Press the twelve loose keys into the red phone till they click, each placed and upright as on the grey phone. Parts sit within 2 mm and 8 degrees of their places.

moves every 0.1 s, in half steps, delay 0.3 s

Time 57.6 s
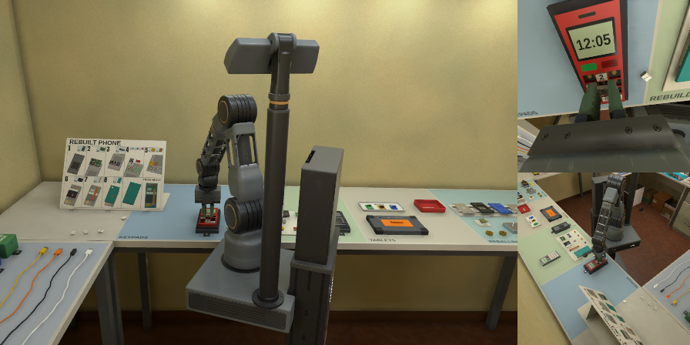C521 R460673590500600500600500506016e490560541

R500512500
R500510500
hold
hold
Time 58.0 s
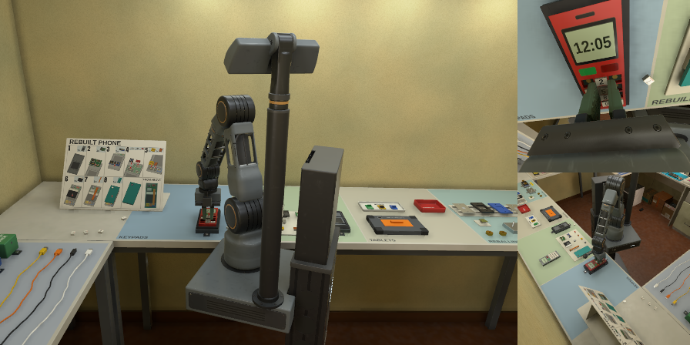C521 R460676590500600500600500506016e489561544

R500504500
R500500500500500500510
R500500500500500500508
hold
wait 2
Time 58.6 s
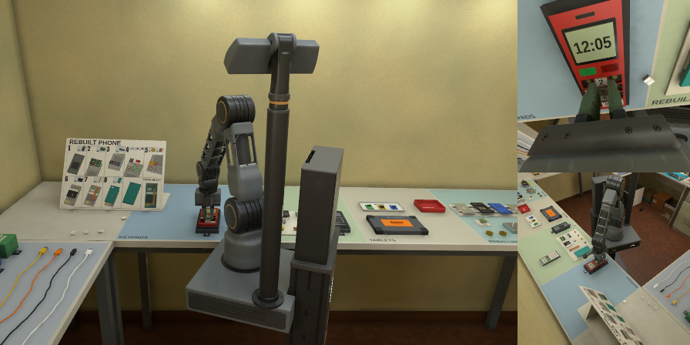C521 R460676590500600500600500506016e489561544

hold
R500498500
R500492500
R500488500
hold
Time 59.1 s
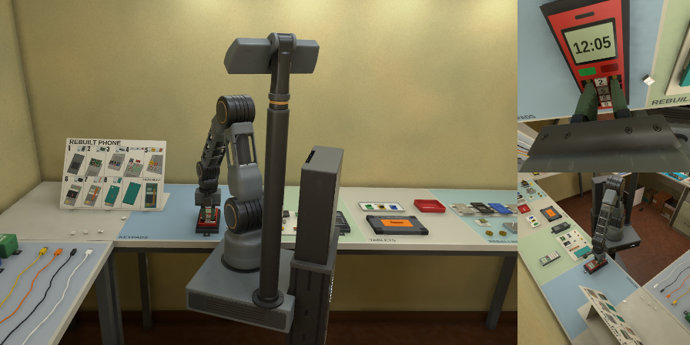C521 R460676590500600500600500506024e489561544

hold
hold
R500500500500500500476
hold
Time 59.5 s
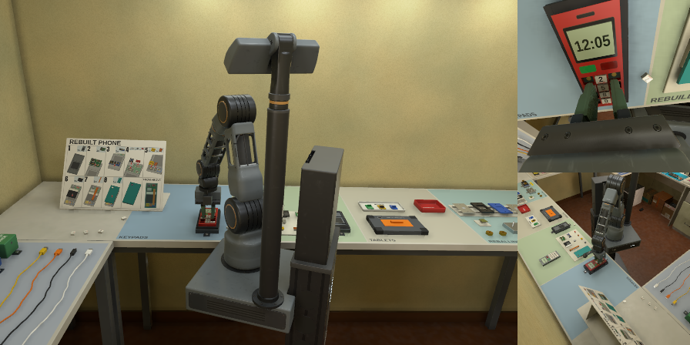C521 R460674590500600500600500506024e489561542

hold
hold
hold
hold
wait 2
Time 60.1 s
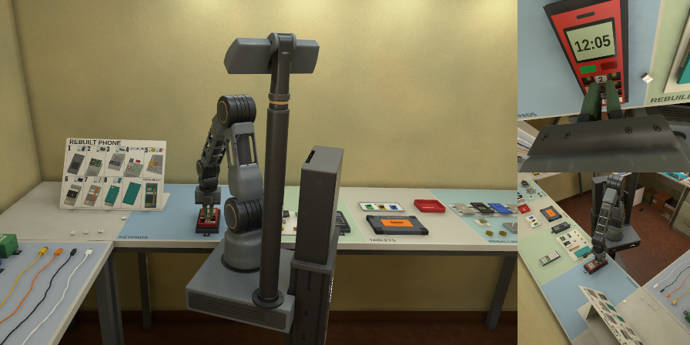C521 R460674590500600500600500506007e489561542

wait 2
R500506500
R500514500
R500522500
R500526500
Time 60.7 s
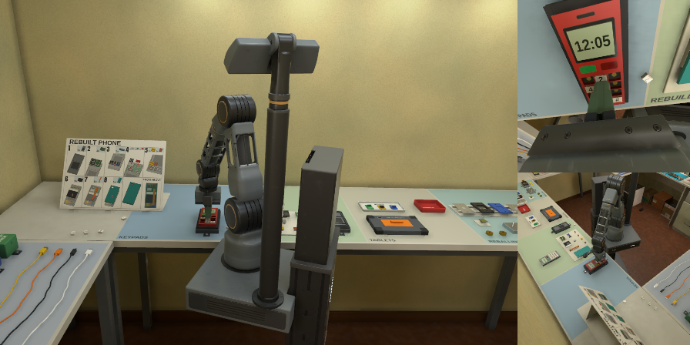C521 R460674590500600500600500506000e489561542

R500526500
hold
hold
R500514500
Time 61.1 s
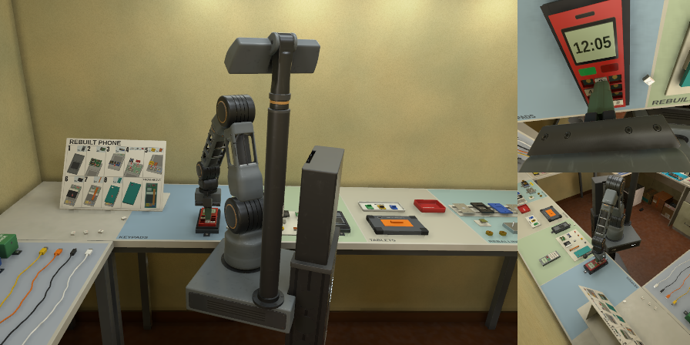C521 R460676590500600500600500506000e488561544

R498500501
R492478503500496500500
R482458502500492500530
R453464504500482500500
R420486507500472500500
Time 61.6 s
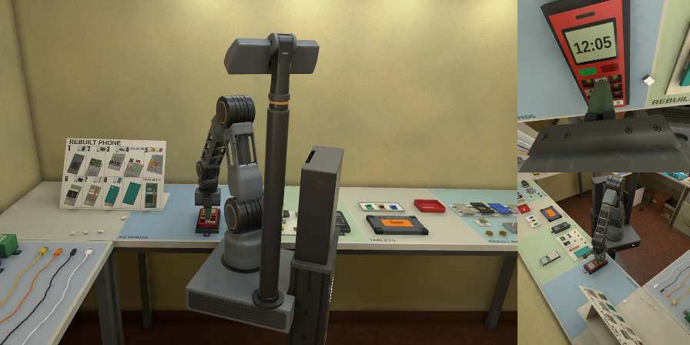C521 R460675590500600500600500506000e489561544

R391498510500466500500
R379500510500464500500
R372500510500464500500
R371502513501464502500
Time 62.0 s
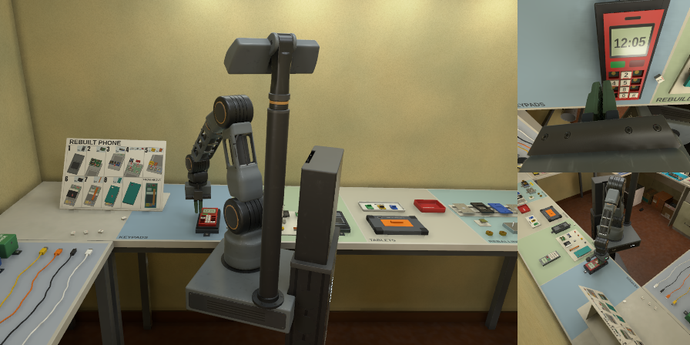C521 R448670591500600500598500521008e487561542

R370500511501462502500
R372500510499462503500
R370500511498462501500
R371502513500464500500
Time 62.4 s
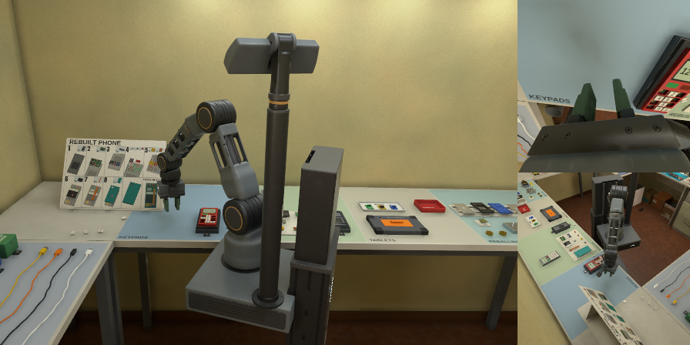C521 R421670593500600500589499546030e474566549

R373504512501464502500
R381508510501464502500
R403516508501468502500
R431522507501474502500
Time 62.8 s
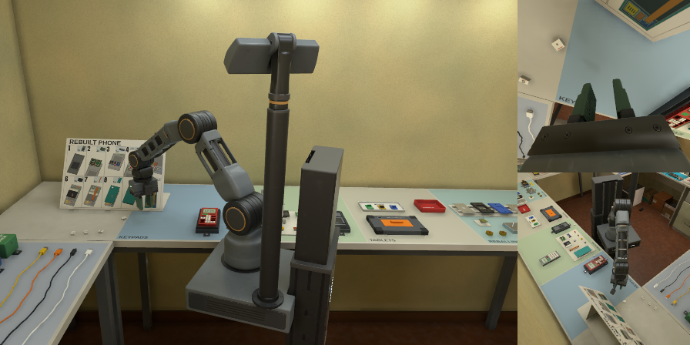C521 R395670595501600500573499568030e458577554

R461516505501484502500
R484506503
hold
hold
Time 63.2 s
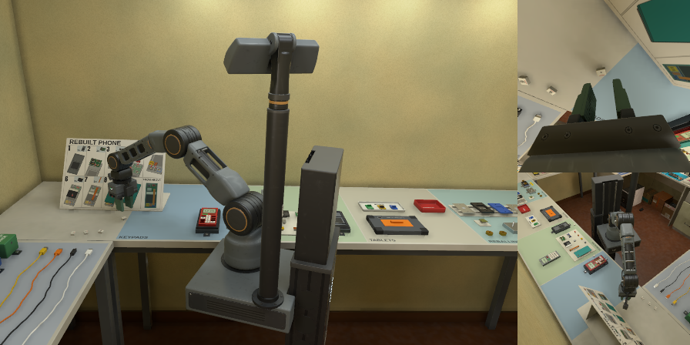C521 R377672596500600500559500581030e445590557

hold
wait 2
R500512500500498500494
R500526500
R501538502
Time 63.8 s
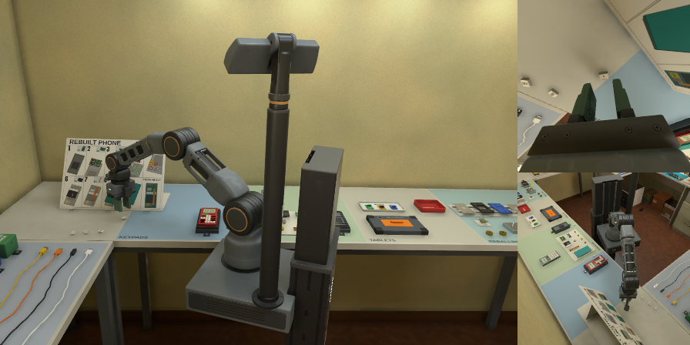C521 R375673596500600500557500583030e444592557

R503540501500498500500
R502534499
R500524500
R498512501
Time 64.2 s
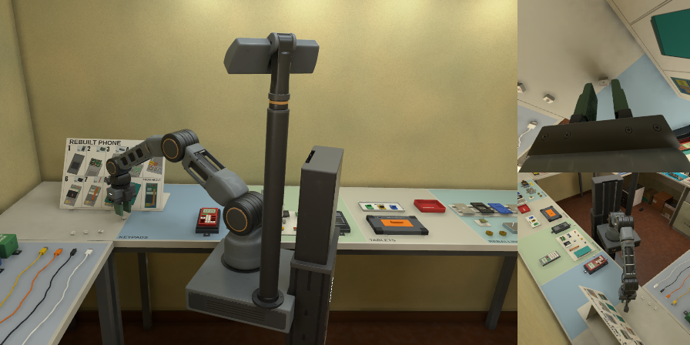C521 R375679596500600500556500583024e443594558

R500506500
hold
hold
R500500500500500500476
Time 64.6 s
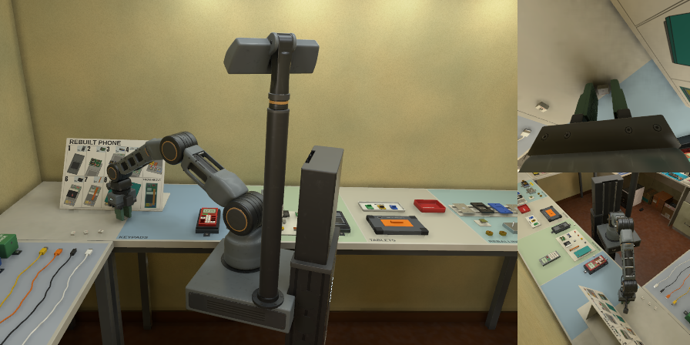C521 R375683596500600500555500584024e442596559

hold
hold
hold
hold
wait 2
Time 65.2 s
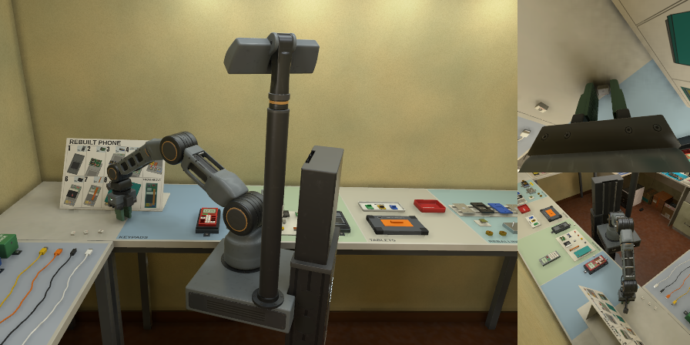C521 R376684596500600500555500584023e442596559

hold
R500488500
R500472500
R502446499500502500500
R506428500500504500500
R530438494500512500500
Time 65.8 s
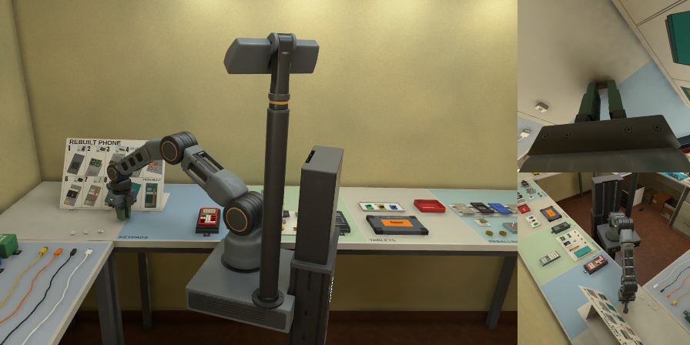C521 R376683596500600500555500584016e442596559

R557460489499524498500
R590482484499532498500
R611494478500536500500
R625500476498538501500
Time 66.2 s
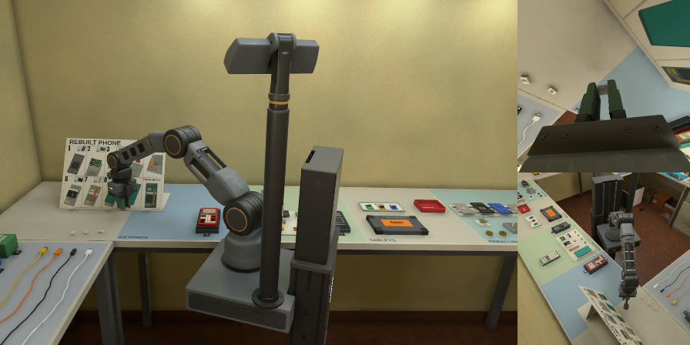C521 R378671596500600500558500581016e446589557

R629500474497540499500
R627500475499540498500
R627500475499540498500
R629498474499538498500
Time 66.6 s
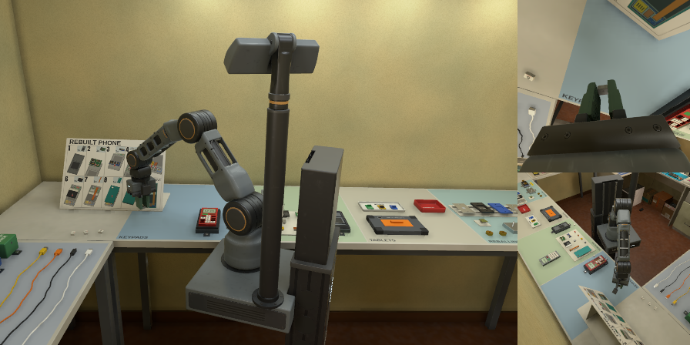C521 R400668592499600500577500564016e460574552

R627500475499538498500
R627504475500540500500
R621510477500540500500
R597518481499534498500
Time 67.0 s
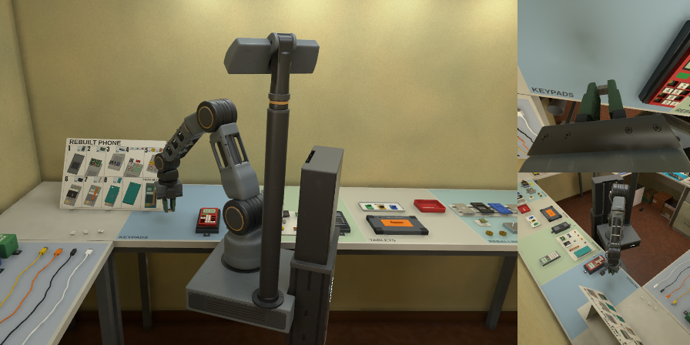C521 R427668587500600500592501540016e476564545

R568522487499526498500
R536518494501516497500
R515508499
hold
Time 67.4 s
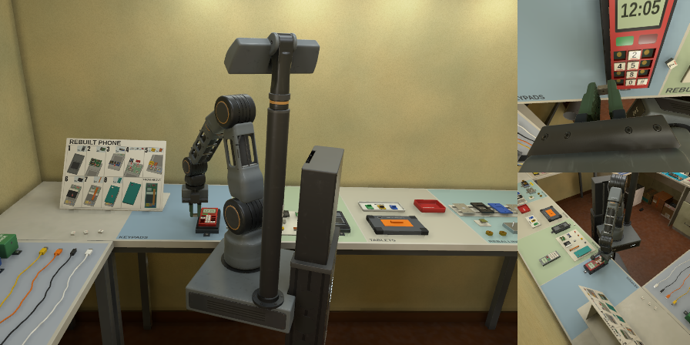C521 R451670583499600500599501513016e489560538

R500500500
hold
hold
hold
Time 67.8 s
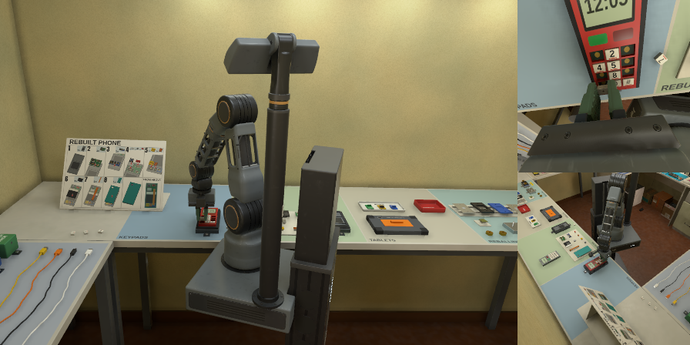C521 R456673582500600500600500506016e490559537

R500506500
R500510500
R500514500
R500514500
R500514500
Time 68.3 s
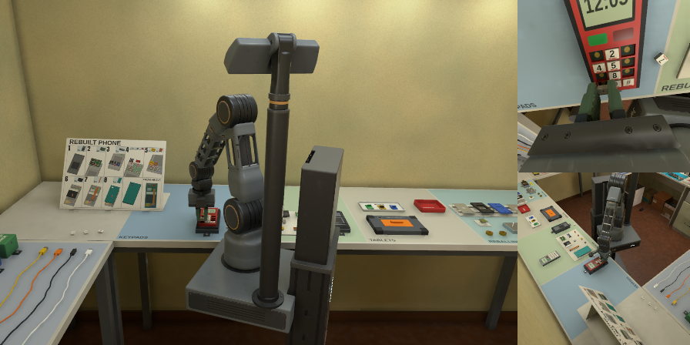C521 R456673582500600500600500506016e490559538

R500512500
R500512500
hold
R500510500498500501500
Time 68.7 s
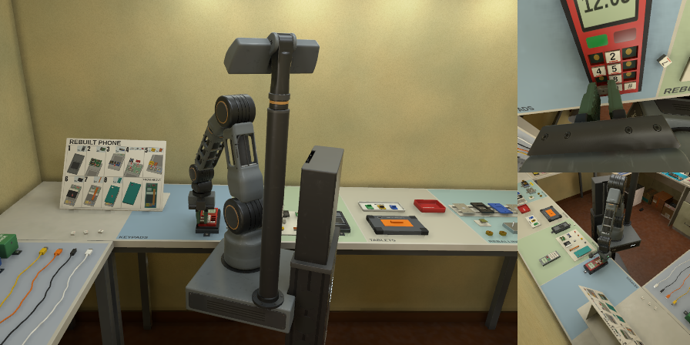C521 R456675582500600500600500506016e489560539

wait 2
R500504500
R500500500498500501510
R500498500500500500508
hold
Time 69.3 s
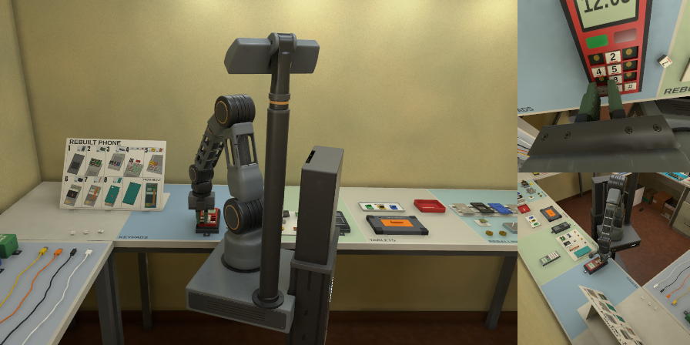C521 R456676582500600500600500506016e488560540

hold
hold
R500494500
R500488500500500500476
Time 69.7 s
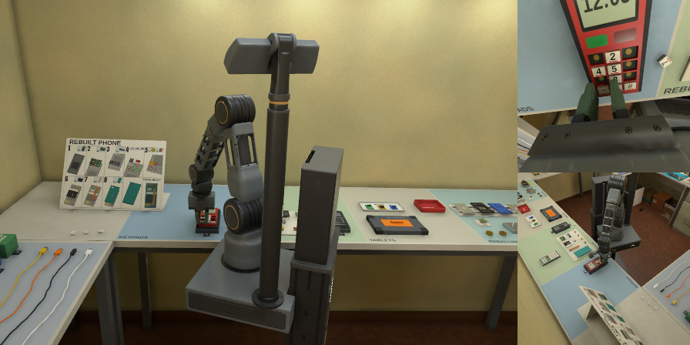C521 R456676582501600500600499506026e488560539

hold
hold
hold
R500500500
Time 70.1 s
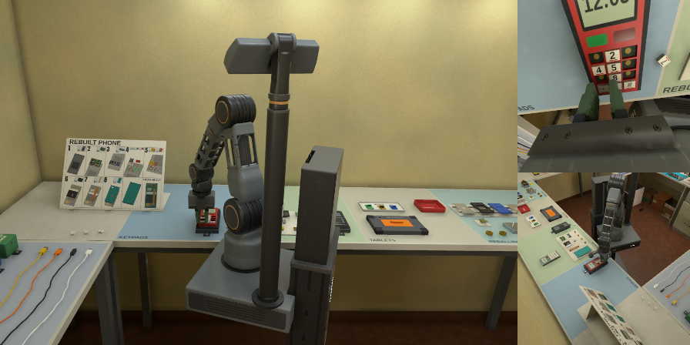C521 R456674582500600500600500506015e489560539

hold
hold
R500506500
R501514502
R501524502
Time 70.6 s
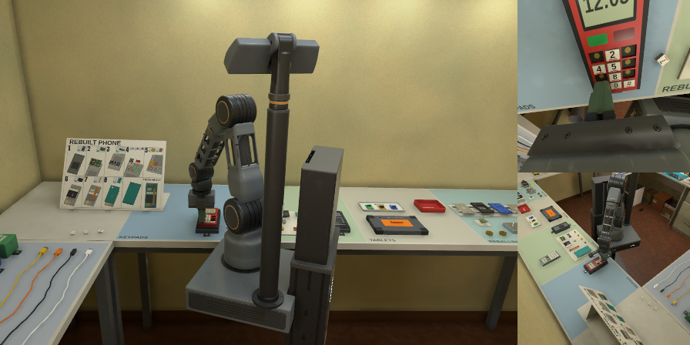C521 R456674582500600500600500506000e489560538

R500526500
R500526500
hold
hold
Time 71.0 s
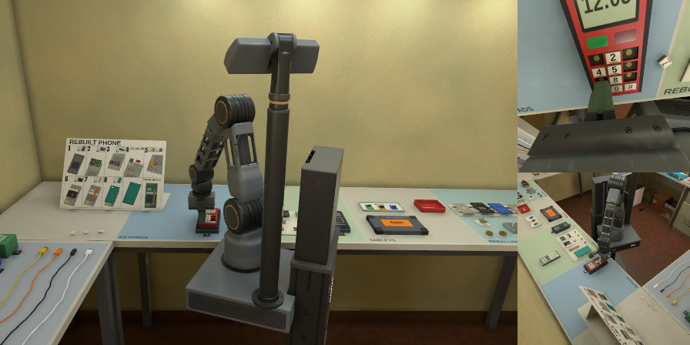C521 R456676582500600500600500506000e488560540

R500514500
R500500500498500501500
R493478498498490501500
R480458498500476500530
R451462494502448499500
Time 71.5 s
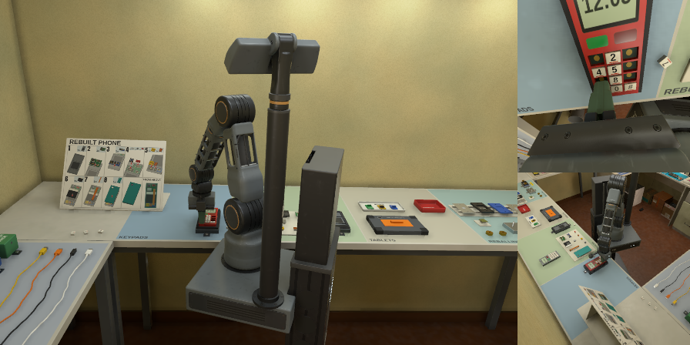C521 R456676582500600500600500506000e488560540

R423482491500424500500
R398496487500408500500
R387500486500402500500
R380500484500400500500
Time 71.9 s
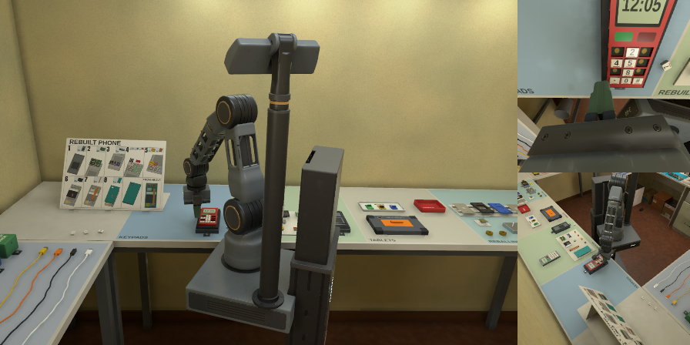C521 R449669581500600500595500532000e490559536

R380502484498400501500
R380500484499400503500
R380500484499400503500
R378500485501400502500
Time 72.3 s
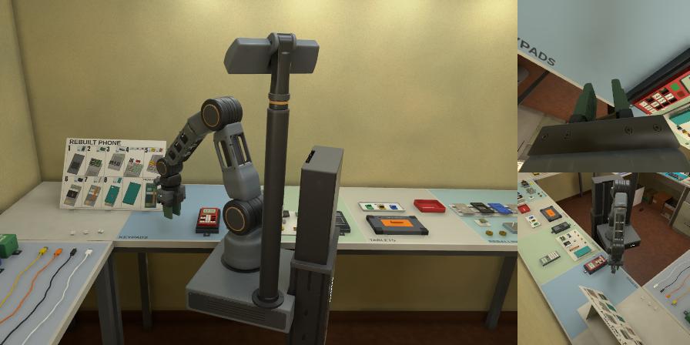C521 R425669577501600500551499586030e479562541

R378502485500400500500
R380502484500400500500
R381502486499400503500
R383504486499400503500
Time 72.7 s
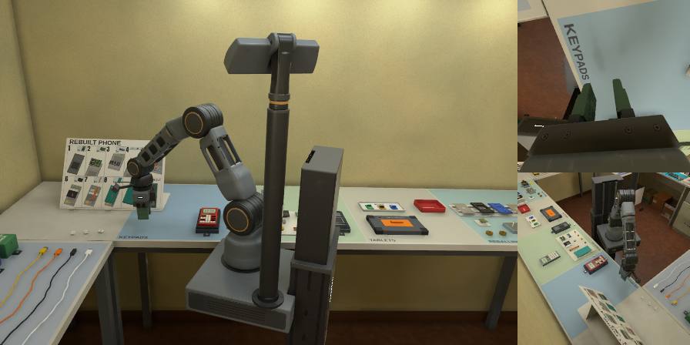C521 R400669574500600500481500598030e464569543

R387508486501402502500
R409518489501414502500
R434522493501430502500
R463516498501458502500
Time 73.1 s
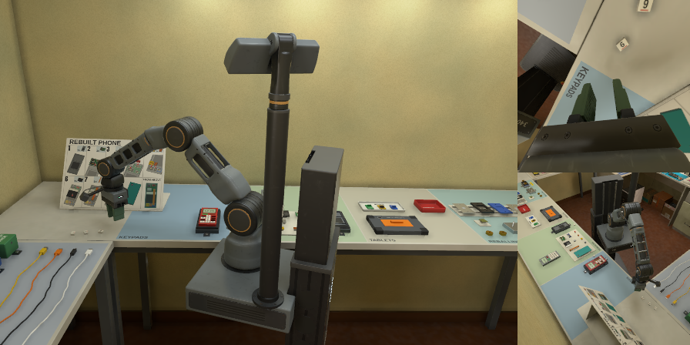C521 R376670570501600500420501560030e449580545

R485506499500482500500
hold
R501500502
hold
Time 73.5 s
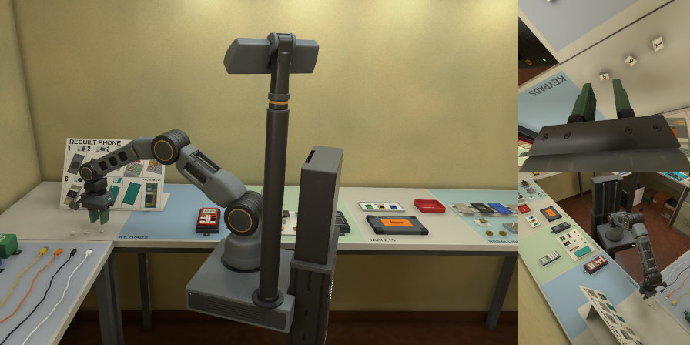C521 R364673568500600500402500521030e439591545

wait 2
R501512502500500500494
R501526502
R501538502500498500500
R500538500
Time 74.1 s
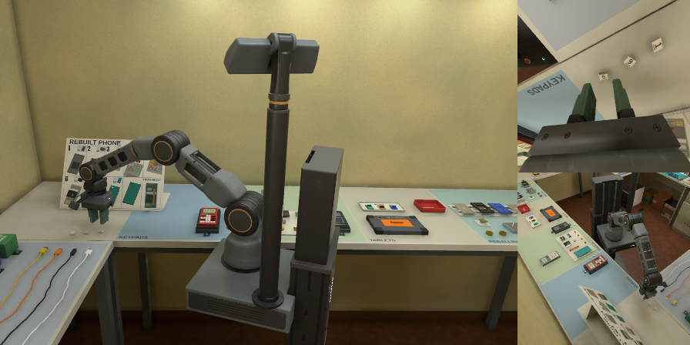C521 R364673568500600500402500521030e438592545

R500532500
R500524500
R500514500
R500506500
